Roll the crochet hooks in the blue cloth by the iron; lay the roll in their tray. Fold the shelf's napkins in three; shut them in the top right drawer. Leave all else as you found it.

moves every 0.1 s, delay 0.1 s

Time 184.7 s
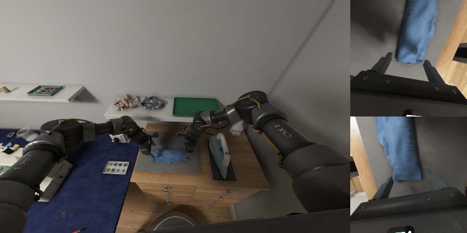C545 R516682350479598499494500600086e572572333 L464681347533594502506500400084e400585312 E495545

R500517500 L501518500
R500515500 L501515500
R500511500 L500511500
R500506499 L500506500500500500497
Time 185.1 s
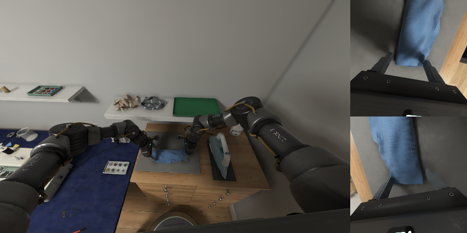C545 R516689350479598499494500600086e570578332 L465689347533594502506500400084e403590311 E495545

hold
hold
hold
hold
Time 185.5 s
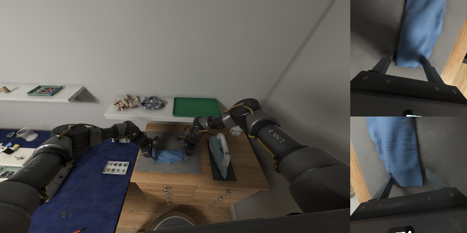C545 R516690350479598499494500600086e570578332 L465690347533594502506500400081e404590311 E495545

hold
R500500500500500500494 L500500500500500500494
hold
L500500499500500500497
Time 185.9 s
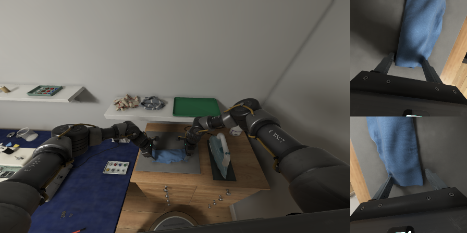C545 R516690350479598499494500600086e570578332 L465690347533594502506500400075e404590311 E495545

hold
hold
hold
R500500500500500500494
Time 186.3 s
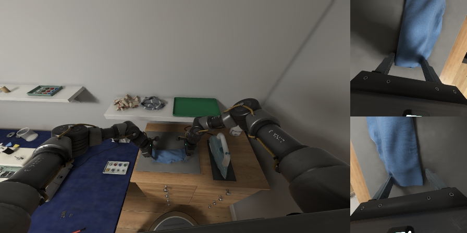C545 R516690350479598499494500600081e570578332 L465690347533594502506500400072e404590311 E495545

hold
R500500500500500500494 L500500500500500500494
hold
R500499500500500500495
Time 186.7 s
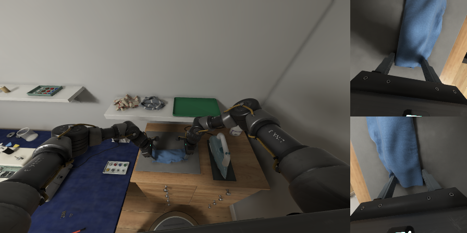C545 R516690350479598499494500600069e570578332 L465690347533594502506500400070e404590311 E495545

L500499500500500500494
hold
hold
R500500500500500500494 L500500500500500500494
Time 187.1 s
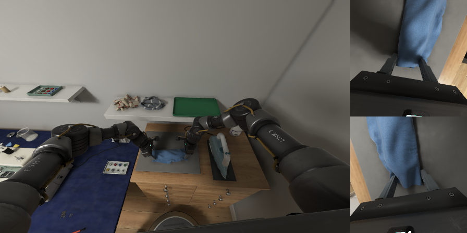C545 R516690350479598499494500600064e570578332 L465690347533594502506500400059e403590311 E495545

hold
R500500499500500500495 L500500500500500500497
hold
hold
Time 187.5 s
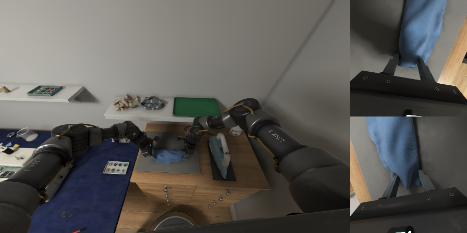C545 R516690350479598498494500600053e570578332 L465690347533594502506500400050e404590311 E495545

R500500500500500500494 L500500499500500500494
hold
R500500500500500500495 L500500500500500500495
hold
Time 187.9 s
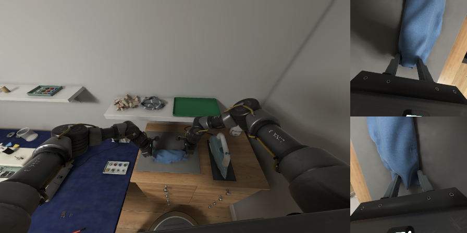C545 R516690350479598499494500600047e570578332 L465690347533594502506500400045e403590311 E495545

hold
R500500500500500500494 L500500500500500500494
hold
R500500500500500500496 L500500500500500500496
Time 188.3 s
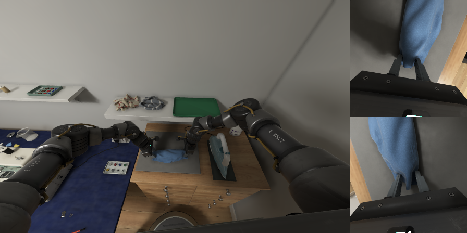C545 R516690350479598499494500600036e570578332 L465690347533594502506500400034e403590311 E495545

hold
R500500500500500500494 L500500500500500500494
hold
R500500500501500500495 L500500500500500500496
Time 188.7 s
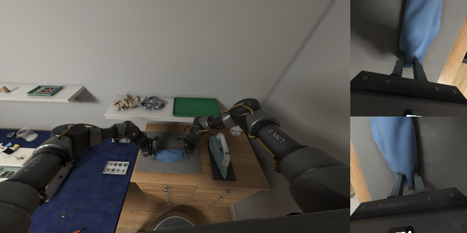C545 R516690350479598498494500600026e570578332 L465690347533594502506500400024e404590311 E495545

hold
R500500500500500500500
hold
R500500500500500500494 L500500500500500500494
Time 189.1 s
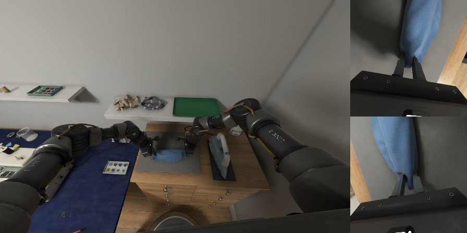C545 R516690350479598499494500600021e570578332 L465690347533594502506500400020e403590311 E495545

hold
R500500500500500500495 L500501500500500500496
hold
hold
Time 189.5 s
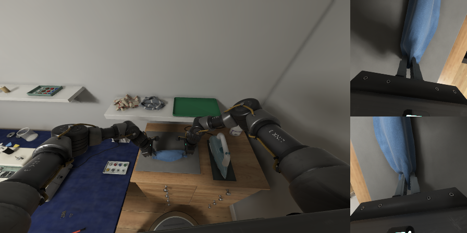C545 R516690350479598499494500600010e570578332 L465690347533594502506500400010e404590311 E495545

hold
R500501500500500500497 L500500500500500501497
hold
R500501499500500500497 L500501500500500500497
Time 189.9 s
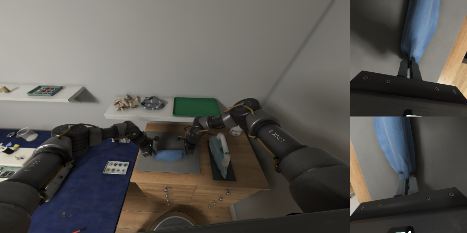C545 R516690350479598499494500600006e570578332 L465690347533595502506500400007e404590311 E495545

hold
hold
hold
R501497500e503501500 L499498500501500500500
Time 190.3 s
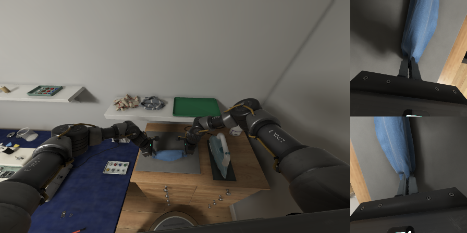C545 R516690350479598499494499600004e570578332 L465690347533594502506500400005e404590311 E495545

R501494500501500500504e508502499 L499494500502500500504
R500490500502500500500e508499500 L499490500503501501500
R500488499503501500500e509496500 L500488500503501501500
R500486499503501500500e509493501 L500486500503501500500
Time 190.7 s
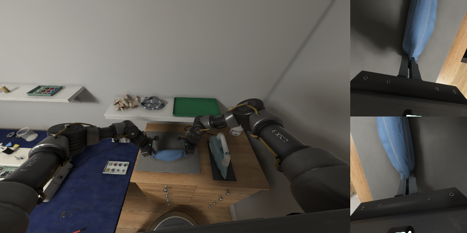C545 R516687350479598501494498600004e573578331 L464687347532595504505503400005e402589311 E495545

R500487500503501500500 L500486501
R500489500503500500500 L500489501502500500500
R500492499502500500500 L500492501502500500500
R500495500 L500495500
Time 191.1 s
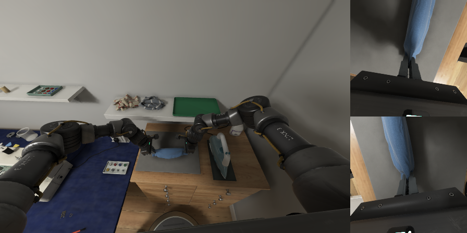C545 R516682350479598506495493600004e576575332 L465681347533594508505506400005e398585311 E495545

hold
hold
hold
R500492498501500500500 L500492499501501500500
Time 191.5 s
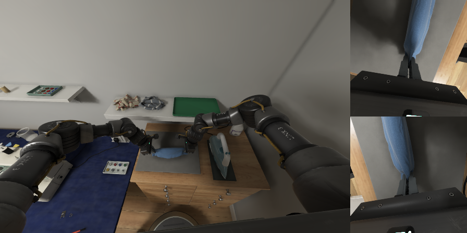C545 R516681350479598506496493600004e576574332 L465681347533594508505507400005e398585311 E495545

R500482496502501500500 L500483497503501500500
R501472495503501500500 L500473497504501500500
R502468494504501500500 L501467496504501500500
R502464495505501500500 L502463497504501500500
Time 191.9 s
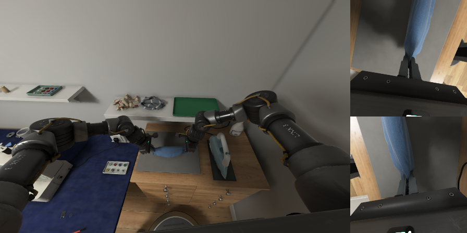C545 R516673348479597510497490599004e579570332 L465673347533594511503511401005e395582310 E495545

R503463496505501500500 L503463498504501501500e492476503
R503464497504501500500 L503464500504501501500e493475503
R504465499504501500500 L503465500504501500500e494478502
R504464500504501500500 L504464500505502500500e495478502
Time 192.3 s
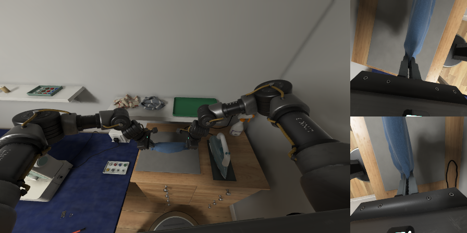C545 R517656347479596517499482598004e584557333 L466656346533593517502518402005e390570312 E495545

R504464500505501500500 L505464501505502500500
R506463501506501500500 L506462503506501500500
R509462503506502500500 L508462504506501500500
R510461505506502500500 L510461506506502500500
